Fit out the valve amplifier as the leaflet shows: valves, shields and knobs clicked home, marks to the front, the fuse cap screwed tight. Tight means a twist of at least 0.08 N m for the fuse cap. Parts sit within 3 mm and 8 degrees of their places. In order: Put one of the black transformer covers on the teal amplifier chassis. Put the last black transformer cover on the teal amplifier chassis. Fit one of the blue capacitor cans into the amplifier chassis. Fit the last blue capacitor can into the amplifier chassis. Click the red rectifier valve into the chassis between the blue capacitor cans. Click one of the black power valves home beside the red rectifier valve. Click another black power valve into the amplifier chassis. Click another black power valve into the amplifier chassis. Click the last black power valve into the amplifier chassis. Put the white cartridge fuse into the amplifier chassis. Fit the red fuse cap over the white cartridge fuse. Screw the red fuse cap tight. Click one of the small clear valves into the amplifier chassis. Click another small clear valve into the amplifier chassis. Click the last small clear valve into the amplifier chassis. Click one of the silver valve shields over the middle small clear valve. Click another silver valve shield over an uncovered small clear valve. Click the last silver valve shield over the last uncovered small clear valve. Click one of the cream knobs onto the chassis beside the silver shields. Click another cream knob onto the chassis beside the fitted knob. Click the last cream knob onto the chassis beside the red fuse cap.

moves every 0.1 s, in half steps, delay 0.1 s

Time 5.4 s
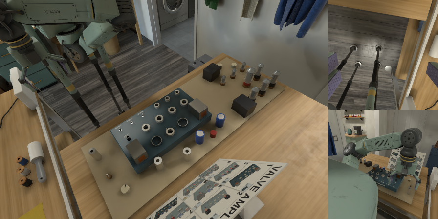C551 R386597368500600500430500428120e453567420

hold
B502502500
B505506500
B511513500
B517519500
B523526500
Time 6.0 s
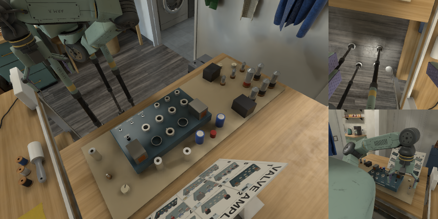C551 R390597368500600500430500428120e456567420

B528531501
B532535501
B535539500
B537542500
B539544500
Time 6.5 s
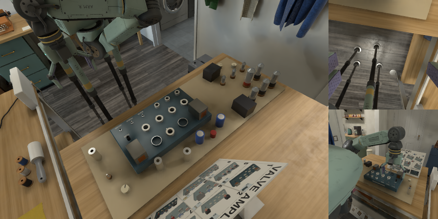C551 R413597370500600500430500428120e477567422

B538543501
B538543500
B537541500
B535539500
B533537501
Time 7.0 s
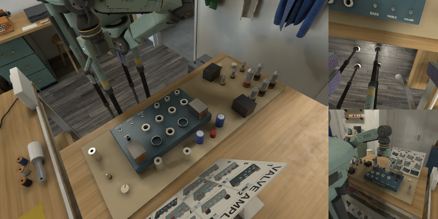C551 R443597372500600500430500428120e507567424

B528532501
B524527500
B519521500
B514515500
B507508500
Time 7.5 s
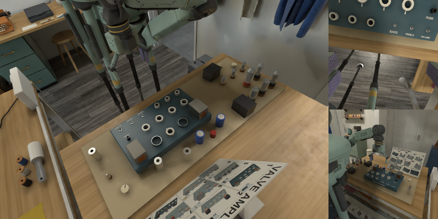C551 R463597373500600500431500428120e528567426

hold
hold
hold
hold
hold
hold
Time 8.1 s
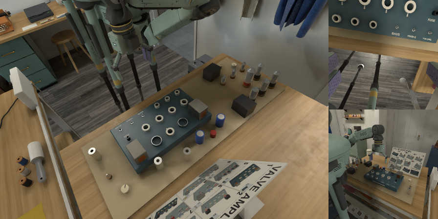C551 R464597374500600500430500428120e531567426

R525512516500488500496
R551524535500474500490
R580536555500458500500
R597544567500448500491
R604548571500446500500
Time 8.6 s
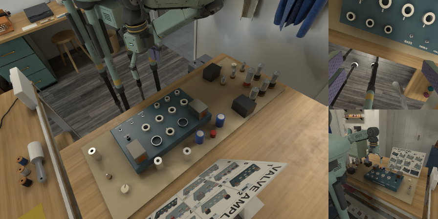C551 R476602381500600500447500415109e536571437

R606550571502444500491e518544646
R606548571502444500500e490520662
R606548571502444498491e472510660
R604548571500446498500e455504651
R604548571500446500491e450514632
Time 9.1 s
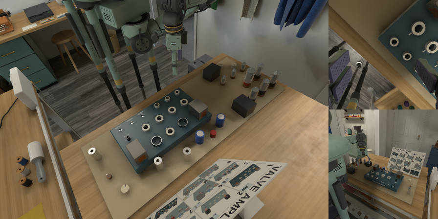C551 R503615400500600500494500400093e538580476

R606548571500444500500e452526614
R606548571502444498491e443508601
R604548569502446498500e440498585
R604548571502446498492e450508568
R599548567500448498500e463524553
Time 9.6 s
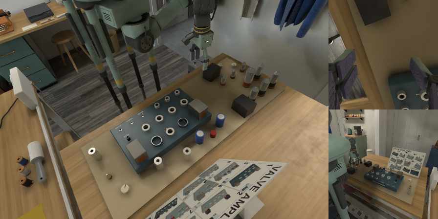C551 R530628418499600500542500409079e524583505

R589548560500452498497
R563546542500468498500
R534542521500484498500
R514526505500494498500
R504510498
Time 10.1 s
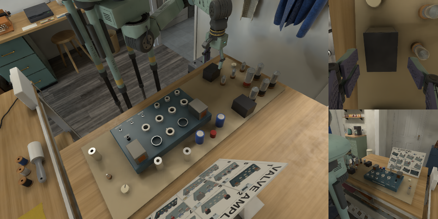C551 R546639429499600499567500426074e518589515

hold
hold
R498524504502498500496
R495548508502498500493
R495556506500498500500
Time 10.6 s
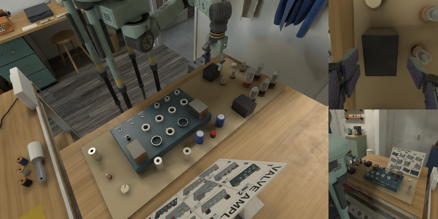C551 R546643430500600500568501427070e518590515

R498548502
R500528500
hold
hold
R500500500500500500479
R500500500
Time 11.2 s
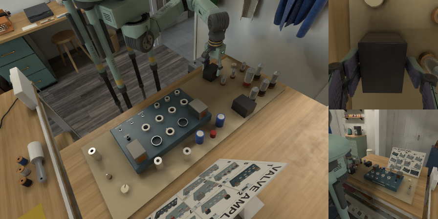C551 R546651430500600500568500427067e518595516

hold
hold
hold
hold
hold
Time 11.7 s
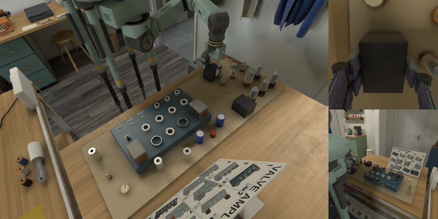C551 R546651430500600500568500427057e518595516

hold
R496470496
R487442485500494500500
R466432453500482498500
R443440421500472500500
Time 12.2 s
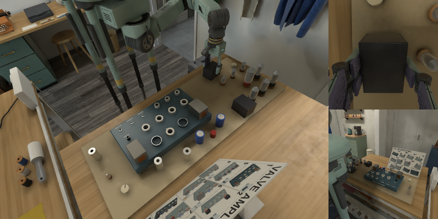C551 R545645429500600500569500428057e518592515

R428448399500466500500
R421450393500462502500e548444408
R419450393500460502500e551458398
R417450390498460502500e554478384
R419452389498460500500e549480376
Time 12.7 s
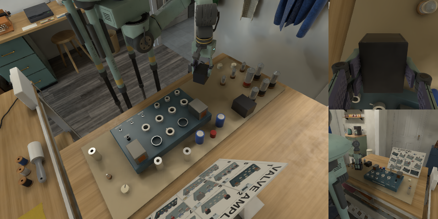C551 R527631405500600501588500452057e529577495

R419452391498460500500e542486367
R417458390498460500500e532488358
R415468386498458500500e521492353
R416480384500458502500e505486350
R416486384500458502500e497498349
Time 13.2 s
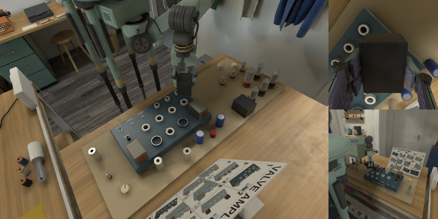C551 R506621377501600501599499486057e538573460

R416490384498458500500e485504350
R416492384498458500500e472508355
R415492386498458500500e455494366
R416490384498456500500e447504369
R414492384496456500500e435506372
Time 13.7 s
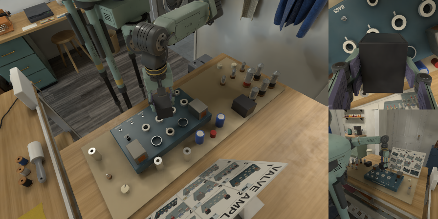C551 R484618348500600501597500523057e532572422

R417494386498458500500
R423496393498462500500
R434500408498466500500
R455518436496476500500
R477532464496486500500
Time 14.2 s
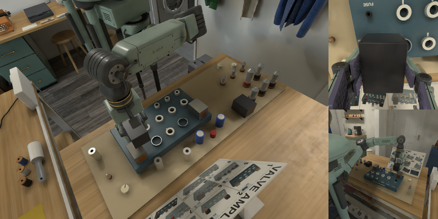C551 R463616320500600502584499555057e513572393

R497526488
hold
hold
R502500500
R502502500
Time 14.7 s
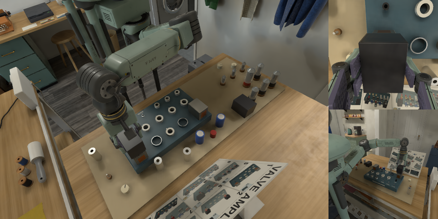C551 R460621316500600500580500560057e510573390

R502514500
R502526500
R502530500
R502524500
hold
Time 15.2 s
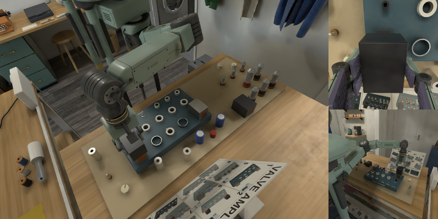C551 R461626316500600500580500560057e511575390

R500504500
hold
hold
R500518500
R500536500
R500546500
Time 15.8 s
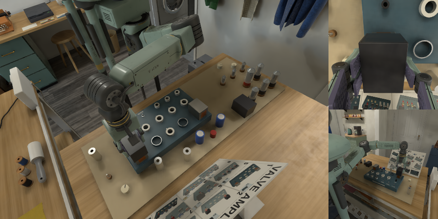C551 R461629316500600500580500560057e512576390

R500542500
R500532500
R500524502
hold
R500504500
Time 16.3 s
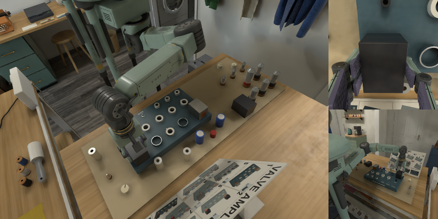C551 R461638316500600500580500560057e514581389

hold
hold
R500500500
hold
hold
hold
R500500500500500500510
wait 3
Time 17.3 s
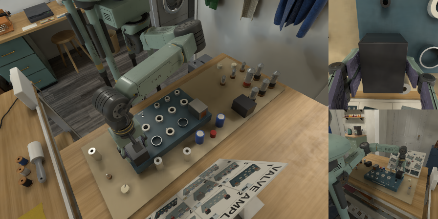C551 R461638316500600500580500560066e514581389

R500490500
R500462500
R506440503500502500500
R523436512500510498500
R552454525500522500504
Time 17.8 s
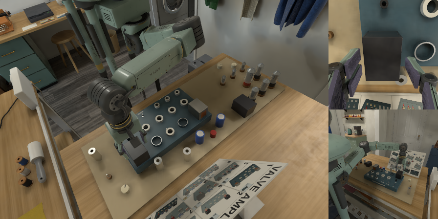C551 R461630316500600500581500559067e513578390

R589480542502536500500
R616498554502546500506
R625506561500552500500
R629508563500554500503
R627508561502554500500
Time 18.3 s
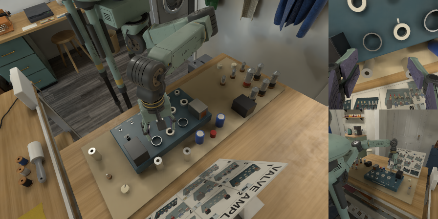C551 R487626328500600499597500526075e527578406

R629508561502554498504
R627508561500554498500
R625508563500554500503
R627508563502554500500
R629508563502554498503e519506580
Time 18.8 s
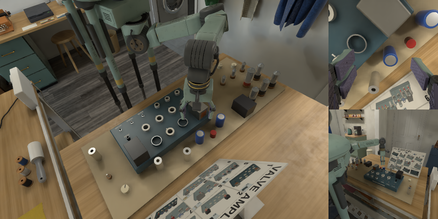C551 R520628345500600499598500478083e540585429

R629508561502554498500e512498573
R629510561500554498504e512512567
R625520561500554500500e511520559
R623528561500552500503e505506553
R618530556500550498500e502504544
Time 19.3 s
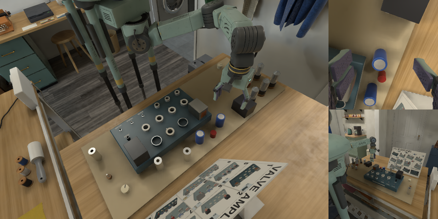C551 R552632360499600500576500436090e544589447

R600530549500542498500
R566538530500528498500
R533536515500514498500
R510522503
hold
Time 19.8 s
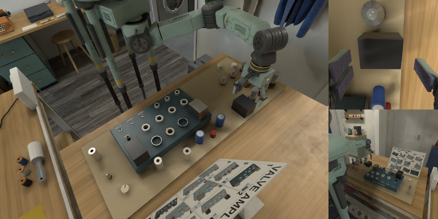C551 R571640369500600500557500418092e545593455

hold
hold
hold
R498524504500502500496
R497546510500502500494
